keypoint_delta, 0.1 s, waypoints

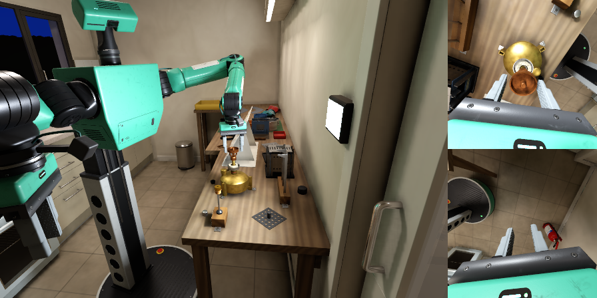R -282 241 277, 0 100 -1, 28 0 -96, 34. L 24 366 941, -1 100 0, -99 -1 -11, 60. Base. Camera 566, -2 36 93, 100 5 0

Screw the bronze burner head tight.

R500500501500499499499499499 L500500500504499478493499522 B500500500
